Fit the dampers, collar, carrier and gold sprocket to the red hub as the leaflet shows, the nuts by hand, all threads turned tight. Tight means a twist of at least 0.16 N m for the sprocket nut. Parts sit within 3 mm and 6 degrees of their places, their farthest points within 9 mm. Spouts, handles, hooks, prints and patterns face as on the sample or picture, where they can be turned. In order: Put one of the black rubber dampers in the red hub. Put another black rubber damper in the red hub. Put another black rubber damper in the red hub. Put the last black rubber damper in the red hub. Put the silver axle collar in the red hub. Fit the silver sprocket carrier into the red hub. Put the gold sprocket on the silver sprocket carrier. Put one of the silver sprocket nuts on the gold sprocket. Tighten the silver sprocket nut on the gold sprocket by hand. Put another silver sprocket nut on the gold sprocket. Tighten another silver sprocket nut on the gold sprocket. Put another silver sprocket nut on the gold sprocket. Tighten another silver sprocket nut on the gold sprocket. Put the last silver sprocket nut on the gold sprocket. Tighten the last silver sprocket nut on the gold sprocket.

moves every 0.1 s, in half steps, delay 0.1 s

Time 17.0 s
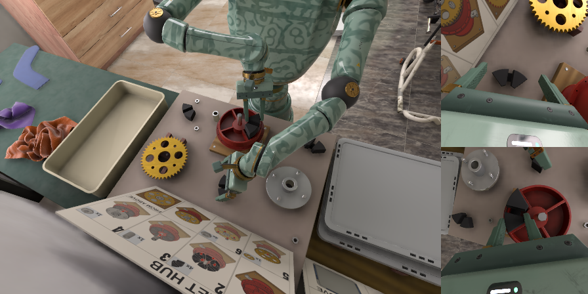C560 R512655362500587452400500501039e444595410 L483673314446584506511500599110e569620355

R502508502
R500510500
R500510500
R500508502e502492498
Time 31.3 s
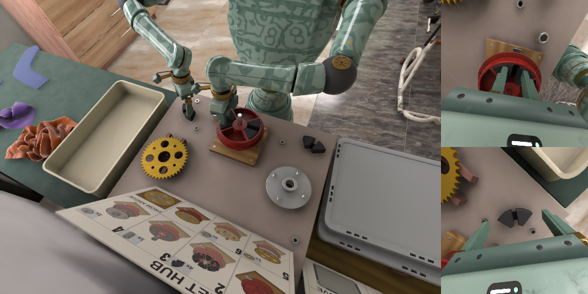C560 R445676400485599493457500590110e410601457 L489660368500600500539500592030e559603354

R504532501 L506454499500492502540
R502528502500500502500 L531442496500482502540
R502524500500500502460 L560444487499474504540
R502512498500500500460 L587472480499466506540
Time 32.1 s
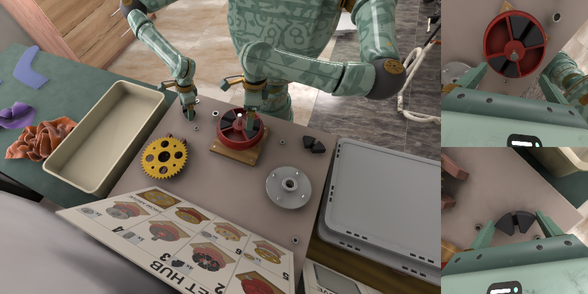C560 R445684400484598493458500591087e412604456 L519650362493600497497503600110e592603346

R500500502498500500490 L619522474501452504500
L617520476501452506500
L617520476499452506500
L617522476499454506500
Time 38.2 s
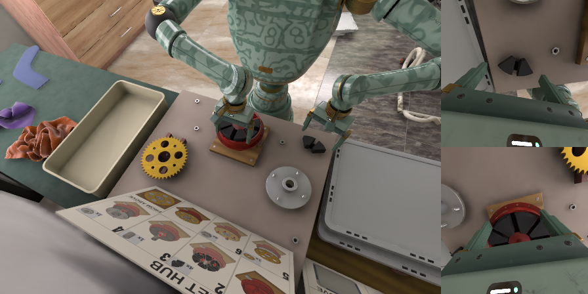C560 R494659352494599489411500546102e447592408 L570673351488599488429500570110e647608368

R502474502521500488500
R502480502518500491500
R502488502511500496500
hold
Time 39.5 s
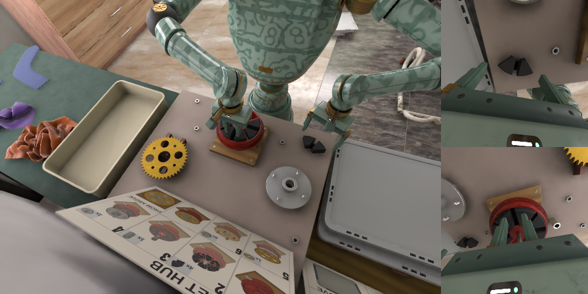C560 R494656352500600500411500545030e448590407 L571673351488599488429500570110e647608368

R500522502
R500526500
R500526500
R500530502
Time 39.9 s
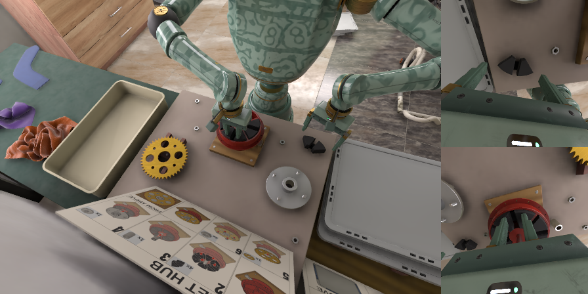C560 R494660352500600499411500546030e449593407 L571673351488599488429500570110e647608368

R500530502
R500530502
hold
hold
R500510502 L496516501
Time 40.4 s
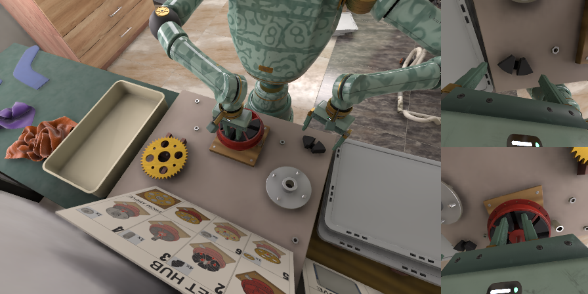C560 R494660352499600499411500546030e449593407 L571673351488599488429500570110e647608368

R500492502 L491532504
R498470502 L493536505
R493448503496500501511 L497530504498498502500
R469436510491500504500 L499526504
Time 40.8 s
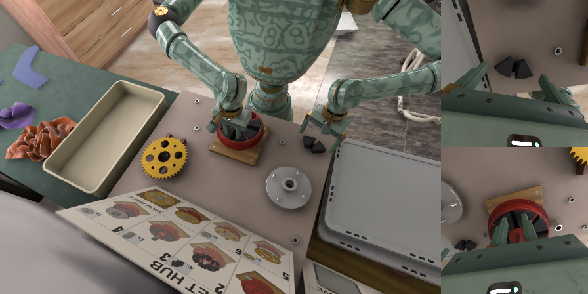C560 R493656352499600500411500545031e448589408 L569680352488599488429500570110e646612368

R440436515488502508500 L500522502500500500460
R406456522484504509500 L500512502500500500460
R384482528482504509500 L500502502500500500460
R376496531482502511500 L500500502500500500490
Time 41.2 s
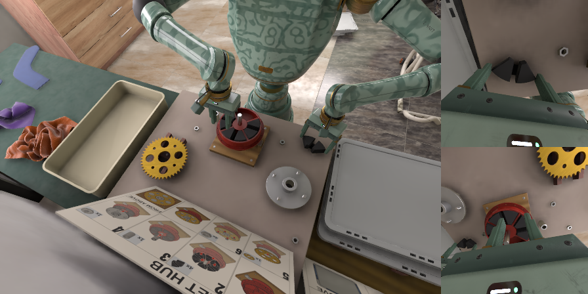C560 R478645356494599489412500547041e433583419 L569683352488598487428500570089e645613368

R378498531482502511500 L500500500500500500490
R378498531481504513500 L502500500500500500490
R376496529481504513500 L502500500500500500490
R382498528482502511500
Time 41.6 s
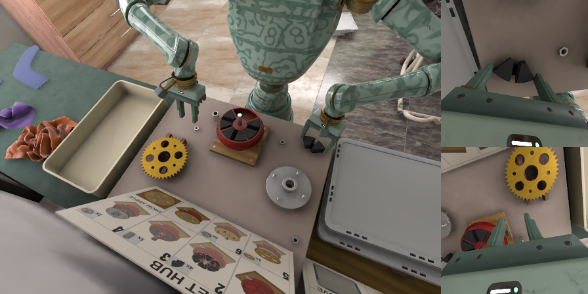C560 R452645362485596475413500549041e418583438 L569683352488598487428500570086e645613368

R390498529484502509500
R408498525488502508500
R427498518491502506500
R449498512493502505500
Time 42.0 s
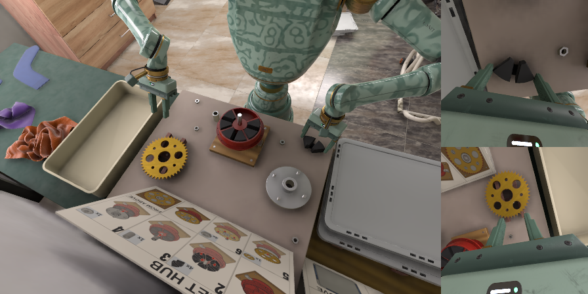C560 R430645368479591465413500550041e411585454 L569683352488598487428500570086e645613368

R467498510
R485498505
hold
hold
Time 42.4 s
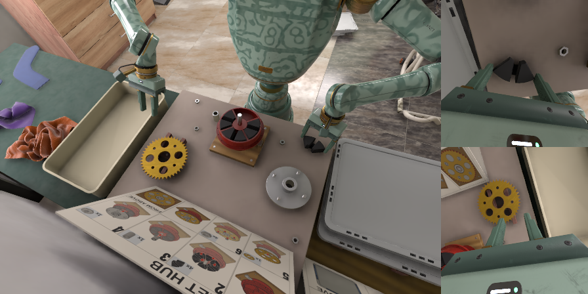C560 R423644370478590463414500551041e410585457 L569683352488598487428500570086e645613368

L500478500
R500500500 L496454501500498500500
L479430512500494500500
L459416524500492500500
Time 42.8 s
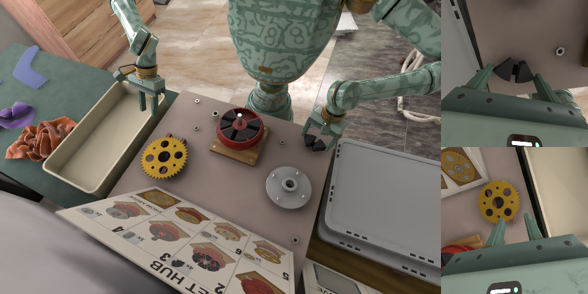C560 R423644369478590463414500551041e410585457 L569677352488598487427500569086e645611367

L433422542500490498500
L414436552500486500500
L405446559502486500500
L403450560502486500500e364488437
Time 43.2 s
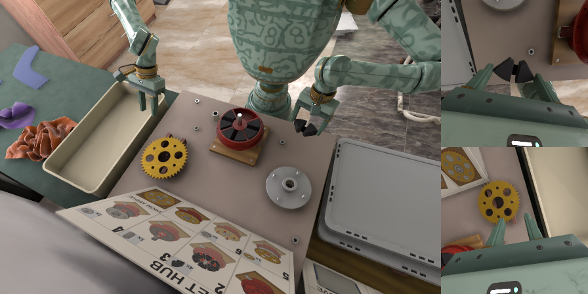C560 R423645369478590463414500551041e410585457 L553661362489598486421500562086e626613355

L403450560500484500500e355460441
L401450556500484500500e352446457
L397450545502486500500e358452478
L394452530502486500500e369448495
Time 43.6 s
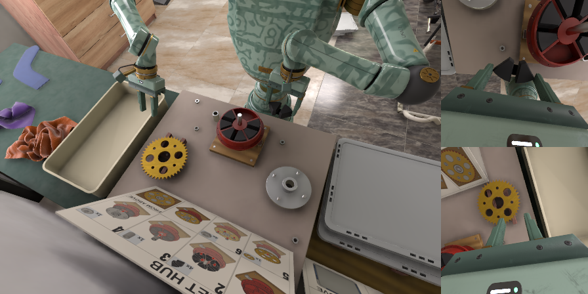C560 R423645369478590463414500551041e410586457 L528649374491598485414500551086e594604346

L394464510500488500500
L402484493500490502500
L433518489502492502500
L463546491500494502500e476514508
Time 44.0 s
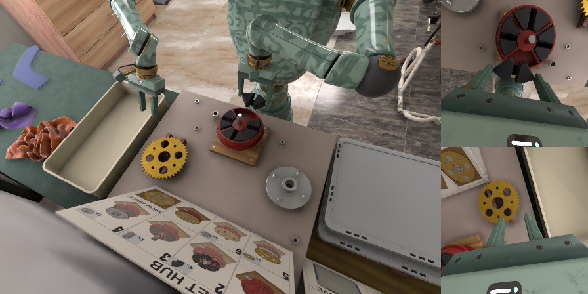C560 R423645369478590463414500551041e410586457 L509646375493599485410501544086e574599348

L487548495e495514503
L498534498e504514501
L502518500
hold
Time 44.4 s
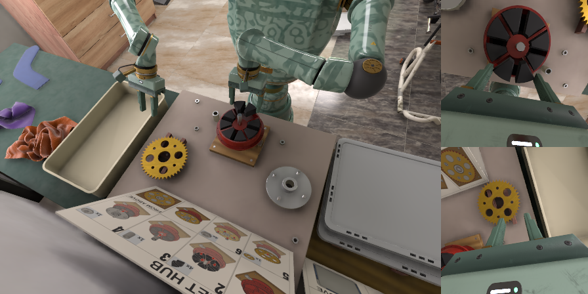C560 R423645369478590463414500551041e410586457 L507654374493598484409500543086e573601349

hold
hold
hold
L502508498500498502500
L502518498
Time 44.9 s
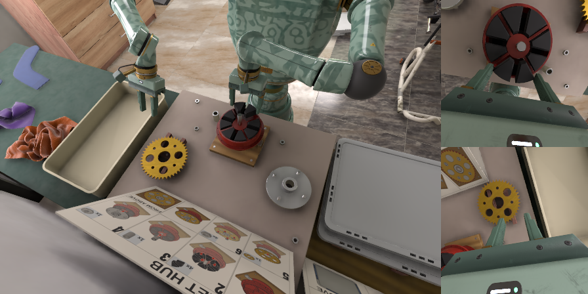C560 R423645369478590463414500551041e410586457 L507655374493598484409500542086e574602348

L502522498
L500520500e500500500
L502518500e500496500
L502520500
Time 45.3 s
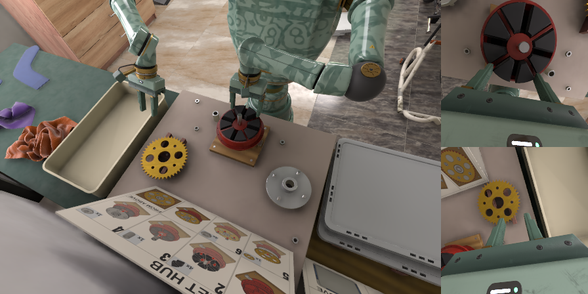C560 R423644370478590463414500551041e410585457 L507659374492598484409499542086e574603349

L502522498
L502520500
L502518500
hold
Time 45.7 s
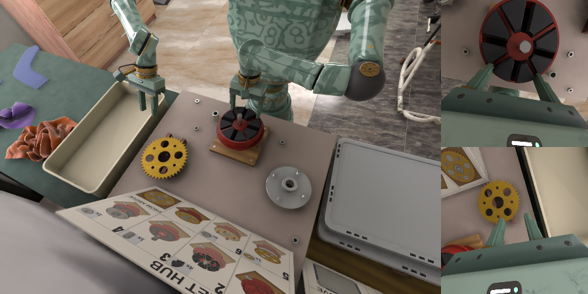C560 R423644370478590463414500551041e410585457 L507660374492598483409500542086e574603349

hold
L502510500
L502504500504500501516
L502502500
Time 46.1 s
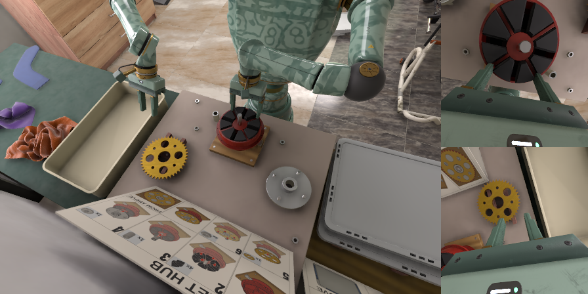C560 R423645370478590463414500551041e410586457 L507660374492598483409500542099e574603349

hold
hold
L502502498502500498500
L504492499511500494500
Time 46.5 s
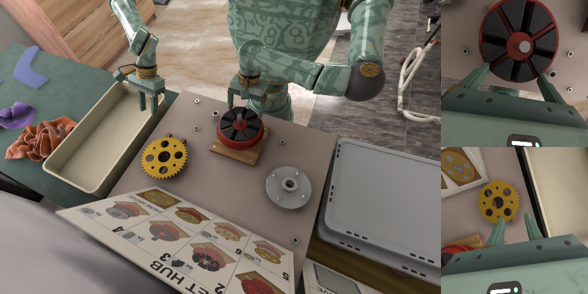C560 R423645370478590463414500551041e410585457 L507660374493599485409500542102e574603349

L504480501520500492500
L502476500522498492500
L502480502518500491500
L502488502511500494500
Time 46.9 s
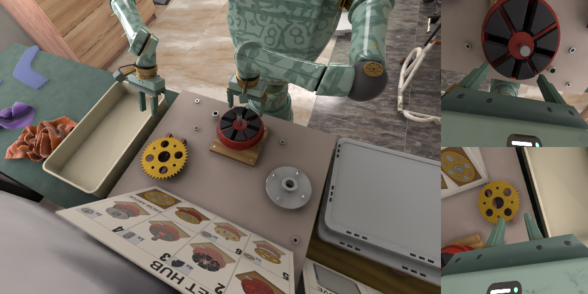C560 R423645369478590463414500551041e410585457 L507656374499600498409500541102e574602348

L500496502
hold
L500500502500500500460
L502500502500500500460
